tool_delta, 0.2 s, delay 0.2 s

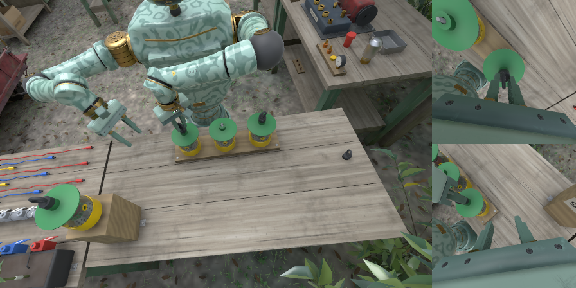R -348 522 355, 43 88 -20, -43 0 -90, 46. L -203 574 424, 0 100 0, -81 0 -58, 18. Base. Camera 1581, -11 86 50, 99 12 0

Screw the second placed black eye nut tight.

R500500500500500500500 L500500501500500492488 B500500500
